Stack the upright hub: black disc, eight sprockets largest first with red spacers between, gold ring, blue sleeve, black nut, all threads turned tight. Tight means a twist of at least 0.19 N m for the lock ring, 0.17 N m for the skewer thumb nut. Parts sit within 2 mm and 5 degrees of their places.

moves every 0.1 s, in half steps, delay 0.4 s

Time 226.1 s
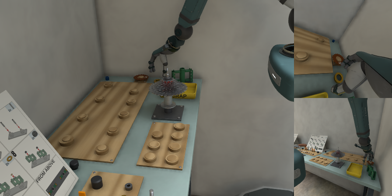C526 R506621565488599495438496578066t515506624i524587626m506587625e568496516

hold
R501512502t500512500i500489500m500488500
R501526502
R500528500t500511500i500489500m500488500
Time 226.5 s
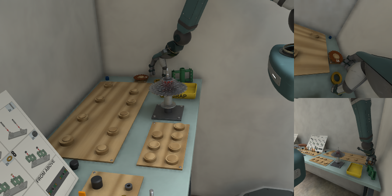C526 R506626571486599496441495581066t515506624i524587626m506587625e566501520

R500522500t500510500m500495500
R501514497t500503500i500494500m500495500
Rt500503500i500494500m500496500
Rt500500499i500498500m500499500
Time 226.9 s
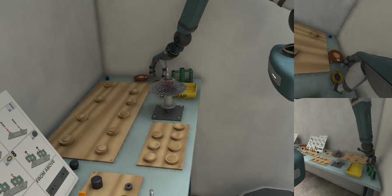C526 R506629571487599496441495581047t515516625i524578626m506577625e565504521

R500502500t500504499i499498499m500499499
Rt501508499i499497499m500497499
R500496500t501511498i499496499m500496499
R500488500
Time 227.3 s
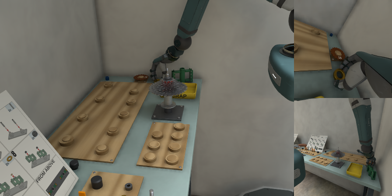C526 R506631571486599496441495581036t515521625i524572626m506572625e565505521

R500470494501500502500i500495499m500495499
R502448485
R502426466500496500500
R505414448500492500500t500509499
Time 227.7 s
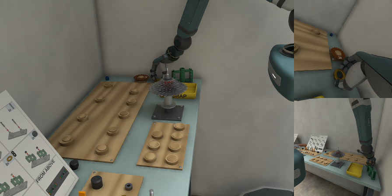C526 R506631571486599496441495581034t515523624i524571625m506571625e565504521

R504408438500492500500
R505406436499492498500
R505406434499490498500
R504408432500490500500
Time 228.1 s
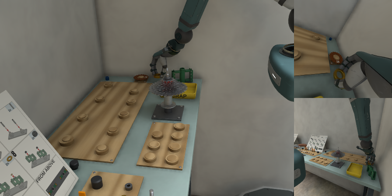C526 R507621567486599496440495580033t516523624i524571625m506571625e568496517

R505410427500490500500
R505414423497488499500
R506422417499486498500t500508498
R503432409499484498500m500496499
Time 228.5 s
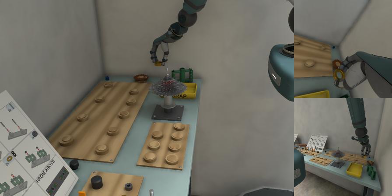C526 R508599552486599495434494575033t515523624i524571625m506571625e580477500

R504448398499482498500
R506466391498480501500
R507494387498478501500t501509498
R506518385500476500500m500495498
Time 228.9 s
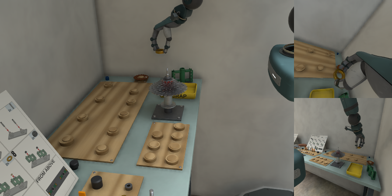C526 R510583538486599494428494570033t515523624i524571625m506571625e589469489

R504532386499474498500
R504540392497476499500
R503552422498482501500
R501562456498490501500
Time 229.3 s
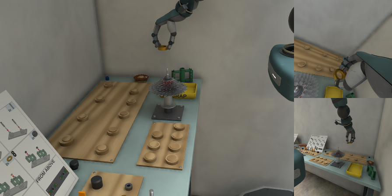C526 R512576517487599493419494559033t515523624i524571625m507571625e600464479

R498556482t501508499m500496500
R498542492t501506500i499497500m500497500
R499522496t501506499
hold
